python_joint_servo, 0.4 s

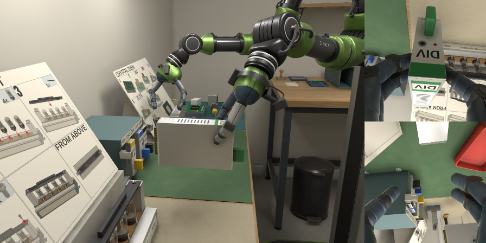R joints -21 15 77 10 -45 -152, 595 60 1001, -1 49 -87, -100 0 1, 70, tips 0 -44 146, 12 43 146, -12 43 146. L joints 42 -16 120 -14 -60 -120, 395 471 1056, 48 -3 -87, 1 100 -2, 28, tips 0 23 145, 12 -22 146, -12 -22 146. Torso joints 833. Base. Camera 373 1095 1286, 15 -94 -31, -99 -16 -2
right.servo_j([-0.369, 0.258, 1.350, 0.168, -0.788, -2.652])
right.gripper.move(0.070)
right.move_thumb(0.000, -0.044, 0.146)
right.move_index(0.012, 0.043, 0.146)
right.move_middle(-0.012, 0.043, 0.146)
left.servo_j([0.739, -0.276, 2.100, -0.240, -1.039, -2.092])
left.gripper.move(0.028)
left.move_thumb(0.000, 0.023, 0.145)
left.move_index(0.012, -0.022, 0.146)
left.move_middle(-0.012, -0.022, 0.146)
torso.move(0.833)
base.move(0.000, 0.000, 0.000)

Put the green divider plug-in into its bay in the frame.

right.servo_j([-0.370, 0.260, 1.347, 0.166, -0.787, -2.650])
right.move_middle(-0.012, 0.044, 0.147)
left.servo_j([0.743, -0.276, 2.100, -0.234, -1.035, -2.095])
left.gripper.move(0.013)
left.move_thumb(0.000, -0.011, 0.128)
left.move_index(0.012, 0.005, 0.136)
left.move_middle(-0.012, 0.010, 0.130)
base.move(0.001, -0.102, 0.003)
